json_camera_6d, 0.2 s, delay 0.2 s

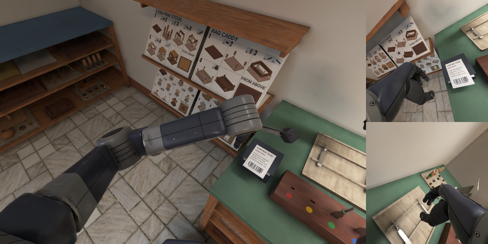R 632 20 573, 4 66 75, 94 23 -25, 27, tips 15 26 124, 24 68 125, 6 67 126, -10 40 66, -22 39 60. L 176 55 555, 2 67 74, -43 67 -60, 17, tips 15 -25 124, 16 -69 126, 6 -44 74, -10 -40 66, -21 -39 59. Base. Camera 649, 0 -65 -76
{"right": {"position": [0.632, 0.020, 0.573], "rotation": [0.340, -0.714, 0.613, 0.940, 0.230, -0.253], "gripper": 0.027, "thumb": [0.015, 0.026, 0.124], "index": [0.024, 0.068, 0.125], "middle": [0.006, 0.067, 0.126], "ring": [-0.010, 0.040, 0.066], "little": [-0.022, 0.039, 0.060]}, "left": {"position": [0.176, 0.055, 0.555], "rotation": [0.901, 0.311, -0.302, -0.433, 0.675, -0.598], "gripper": 0.017, "thumb": [0.015, -0.025, 0.124], "index": [0.016, -0.069, 0.126], "middle": [0.006, -0.044, 0.074], "ring": [-0.010, -0.040, 0.066], "little": [-0.021, -0.039, 0.059]}, "base": [0.000, 0.000, 0.000]}

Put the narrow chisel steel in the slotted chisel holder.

{"right": {"position": [0.599, 0.065, 0.621], "rotation": [0.491, -0.662, 0.566, 0.871, 0.353, -0.342], "gripper": 0.027, "thumb": [0.015, 0.025, 0.125], "index": [0.024, 0.068, 0.126], "middle": [0.006, 0.068, 0.126], "ring": [-0.010, 0.040, 0.065], "little": [-0.021, 0.039, 0.060]}, "left": {"position": [0.176, 0.055, 0.554], "rotation": [0.901, 0.311, -0.301, -0.433, 0.675, -0.598], "gripper": 0.017, "thumb": [0.015, -0.025, 0.124], "index": [0.015, -0.069, 0.126], "middle": [0.006, -0.044, 0.074], "ring": [-0.010, -0.040, 0.066], "little": [-0.021, -0.039, 0.059]}, "base": [0.000, 0.000, 0.000]}
